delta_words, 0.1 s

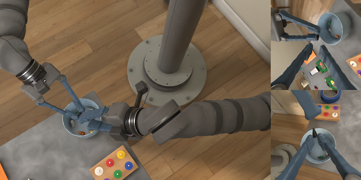R -165 734 181, 57 71 -42, -60 0 -80, 10. L -121 687 144, -76 64 14, 54 73 -41, 17. Camera 859, 1 95 32, 100 -1 0

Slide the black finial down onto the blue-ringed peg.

R down 1 tipaway 0 close 1 L left 11 down 13 away 8 tipaway 0
